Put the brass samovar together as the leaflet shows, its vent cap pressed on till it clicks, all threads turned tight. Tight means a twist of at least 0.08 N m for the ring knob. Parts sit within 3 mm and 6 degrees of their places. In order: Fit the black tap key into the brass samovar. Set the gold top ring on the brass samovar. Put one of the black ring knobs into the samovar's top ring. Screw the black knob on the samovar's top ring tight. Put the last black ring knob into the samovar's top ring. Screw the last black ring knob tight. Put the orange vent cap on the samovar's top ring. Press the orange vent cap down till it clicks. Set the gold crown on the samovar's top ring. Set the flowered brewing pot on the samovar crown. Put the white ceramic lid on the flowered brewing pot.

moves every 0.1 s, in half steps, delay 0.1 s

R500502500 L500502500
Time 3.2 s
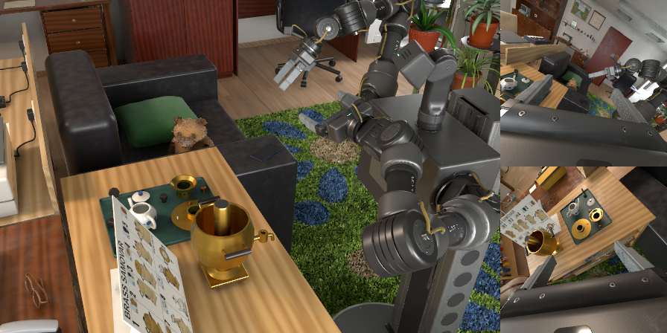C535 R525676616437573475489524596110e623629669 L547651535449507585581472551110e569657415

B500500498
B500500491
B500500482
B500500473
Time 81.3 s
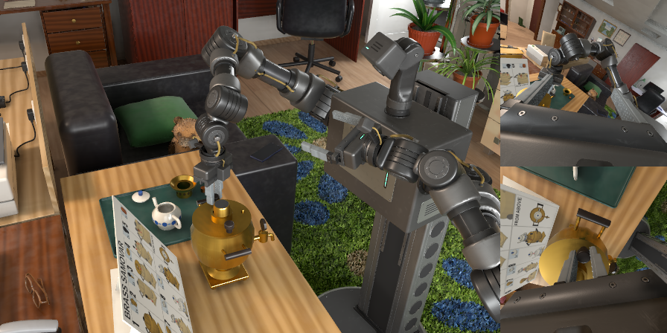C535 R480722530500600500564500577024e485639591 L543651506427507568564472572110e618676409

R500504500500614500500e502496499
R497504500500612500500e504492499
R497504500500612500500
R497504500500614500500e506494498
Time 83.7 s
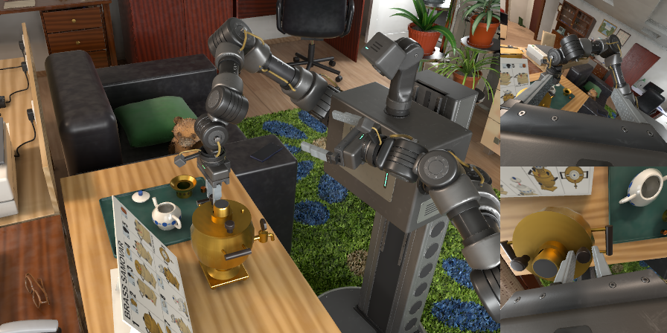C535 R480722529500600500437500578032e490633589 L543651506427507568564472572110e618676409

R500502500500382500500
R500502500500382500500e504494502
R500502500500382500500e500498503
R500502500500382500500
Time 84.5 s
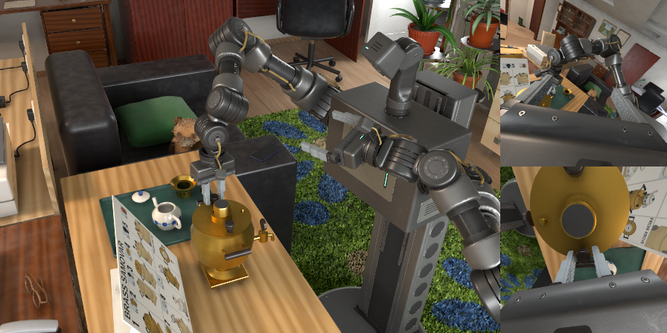C535 R480722529500600500420500439032e491632589 L543651506427507568564472572110e618676409

R500502500500384500500
R500502500500400500500
R500502500500422500500
R500502500500454500500
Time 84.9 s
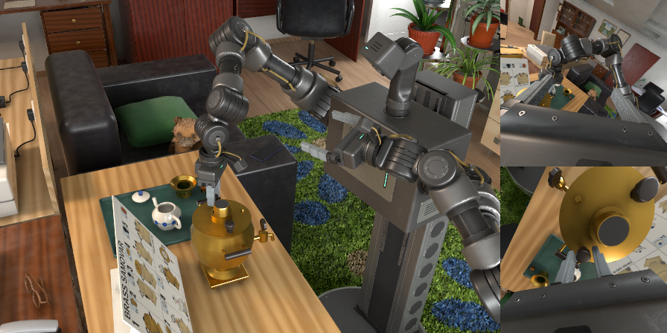C535 R480723530500600500482500402032e491632589 L543651506427507568564472572110e618676409

hold
hold
hold
R501502502500528500476
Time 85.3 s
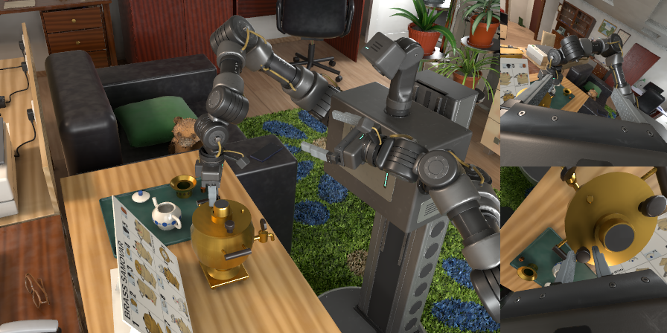C535 R480722529500600500496500400032e492631588 L543651506427507568564472572110e618676409

R501502502500558500500
R500502500500588500500
R500502500500606500500
R500504500500614500500
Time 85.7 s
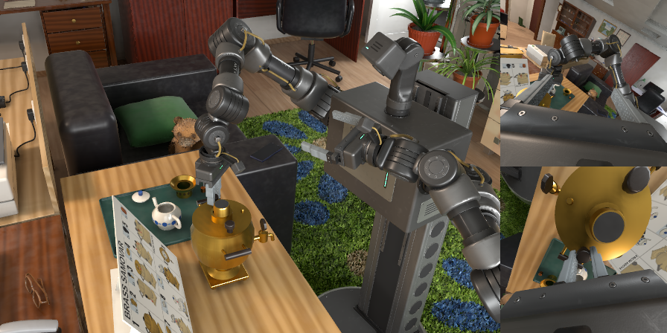C535 R480722529500600500454500411024e490633589 L543651506427507568564472572110e618676409

R500504500500618500500
R500504500500618500500e492510503
R500504500500618500500
R500504500500618500500
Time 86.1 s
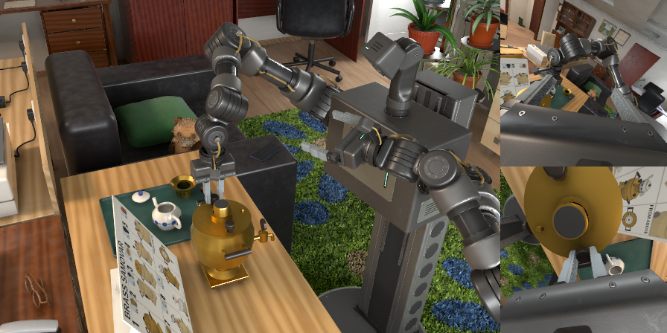C535 R480722530500600500404500473024e488636590 L543651506427507568564472572110e618676409

R500504500499618498500
R500504500499620498500e497502502
R500504500500618500500e504494502
R500504500500618500500
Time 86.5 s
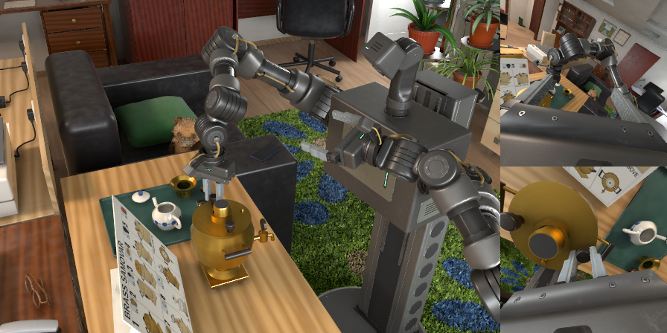C535 R480722530500600500415500552024e485639590 L543651506427507568564472572110e618676409

R500504500500618500500e504494502
R500504500500618500500
R500504500500616500500e501496502
R500504500500618500500e504492502
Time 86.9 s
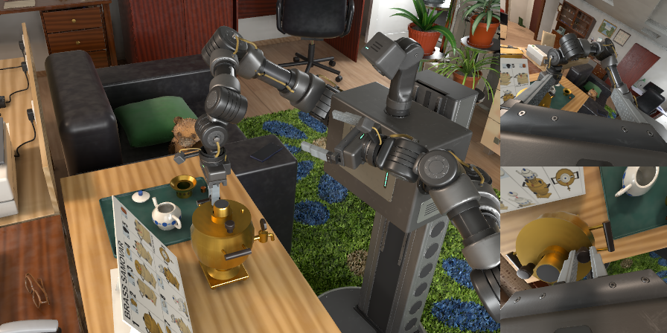C535 R480722530500600500480500598024e486639590 L543651506427507568564472572110e618676409

R500504500500618500500
R500504500500620500500e504494502
R500504500500620500500e506494501
R500504500500618500500
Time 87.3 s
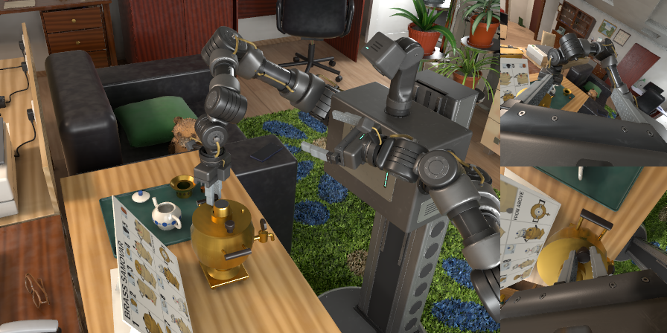C535 R480722530500600500558500582024e485639590 L543651506427507568564472572110e618676409

R500504500500618500500e503494500
R500504500500616500500e504492499
R500504500500618500500
R500504500500620500500e503496500
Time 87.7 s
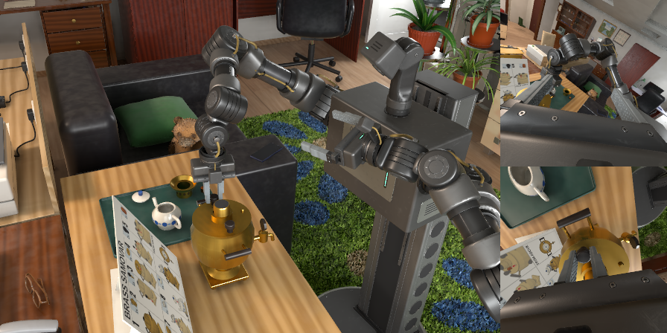C535 R480723530500600500600500504024e485640590 L543651506427507568564472572110e618676409

R499504498500616500500
R500504500500600500500e501498502
R500504500500574500510
R500504500500518500507
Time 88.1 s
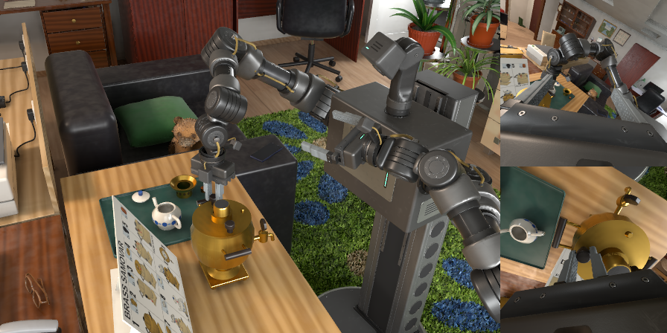C535 R480723530500600500583500444024e485640590 L543651506427507568564472572110e618676409

R500504500500462500500
R500504500500418500500
R500500500500394500500e517476500
R500500500500384500500
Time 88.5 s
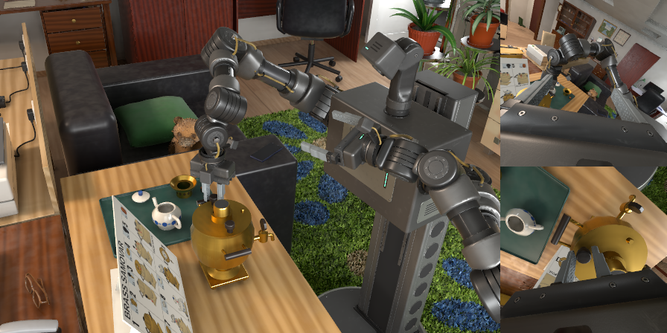C535 R480723529500600500598500481031e486639590 L543651506427507568564472572110e618676409

R500502500500384500500
R500502500500382500500e517476500
R500502500500382500500
R500502500498382501500
